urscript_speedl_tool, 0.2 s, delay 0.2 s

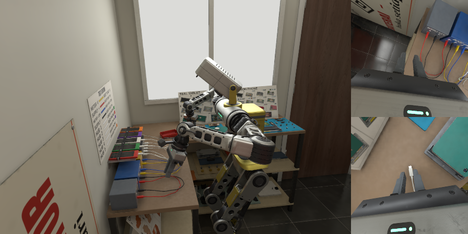R 110 689 1650, 20 94 28, 81 0 -59, 21. L -65 535 779, -42 90 -9, -22 0 97, 21. Base. Camera 740, -2 34 94, 100 6 0

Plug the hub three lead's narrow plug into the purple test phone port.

speedl(in_tool([0.003, -0.002, 0.003, -0.01, 0.00, 0.02]), a=5) # right
rq_move(207) # right
speedl(in_tool([0.000, 0.000, 0.000, 0.00, 0.00, 0.00]), a=5) # left
rq_move(207) # left
set_base([0.000, 0.000, 0.00])
